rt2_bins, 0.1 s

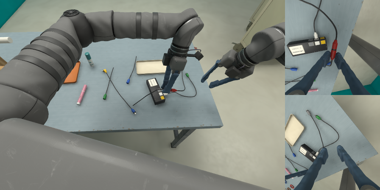R 508 -174 147, 13 29 -95, -26 -91 -31, 28. L 431 2 136, -31 7 -95, -91 -30 28, 13. Camera 86 17 612, 51 13 -85, 25 -97 0

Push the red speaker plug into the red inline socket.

0 133 130 127 121 126 152 198 127 129 128 122 120 114 254
